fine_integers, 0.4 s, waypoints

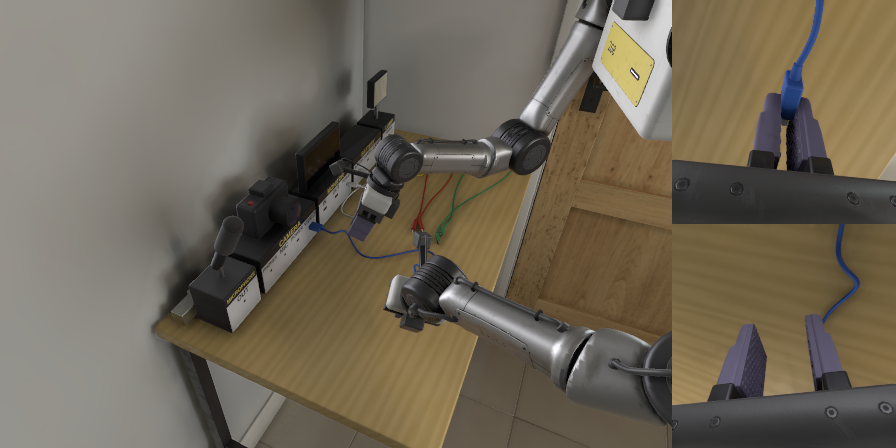R 511 69 876, 41 22 -89, 2 -97 -23, 35. L 401 260 859, 21 -50 -84, -97 2 -25, 9. Base. Camera 413 824 1493, 15 -77 -62, -98 -17 -2
51139,6854,87578,-28473,400,-6113,3545,40077,25994,85871,19228,-20927,7875,945,0,0,0

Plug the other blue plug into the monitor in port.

48874,8264,88107,-27361,-1010,-5632,3545,43110,21883,86041,14488,-24325,11179,46,22,-8,-3
